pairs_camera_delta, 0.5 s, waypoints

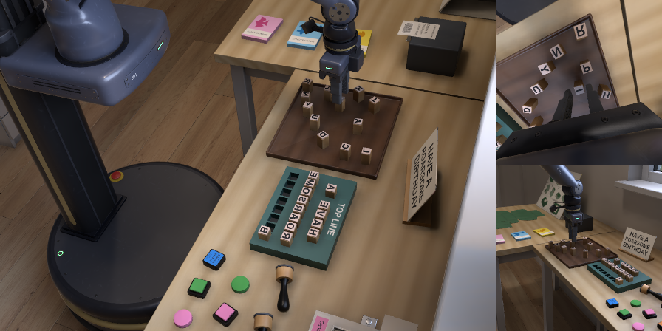R 200 -158 1264, 11 69 72, 48 -67 57, 28. Base. Camera 869, -10 -69 -72

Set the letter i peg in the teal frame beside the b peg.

position x=+2 y=+11 z=+12 rotation rx=+0.0 ry=-0.1 rz=+0.1 grip=-28 | base forward=+0 left=+0 turn_left=+0.0
